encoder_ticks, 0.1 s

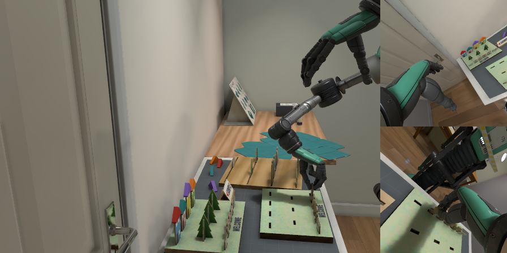R joints 62 19 -86 77 105 -89 -129, 336 8 86, -4 26 -97, -100 0 4, 0, tips 16 38 124, 24 52 125, 7 52 125, -10 42 56, -22 42 51. L joints -4 79 51 116 86 -102 18, 348 430 506, 0 0 -100, -100 -1 0, 96, tips 15 12 123, 21 -106 124, 4 -106 125, -13 -107 122, -28 -104 102. Torso joints 386. Base. Camera 485 1252 621, 20 -95 -25, -98 -20 -4
2748,2268,1069,2928,3238,1033,575,0,16,38,124,24,52,125,7,52,125,-10,42,56,-22,42,51,2007,2952,2632,3362,3031,890,2249,96,15,12,123,21,-106,124,4,-106,125,-13,-107,122,-28,-104,102,386,0,0,2048

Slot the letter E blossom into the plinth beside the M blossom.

2742,2267,1067,2924,3230,1041,568,1,19,50,120,22,45,122,6,47,123,-10,43,55,-21,41,52,2008,2952,2633,3362,3032,890,2250,96,15,12,123,21,-106,124,4,-106,125,-13,-107,122,-28,-104,102,386,0,0,2048
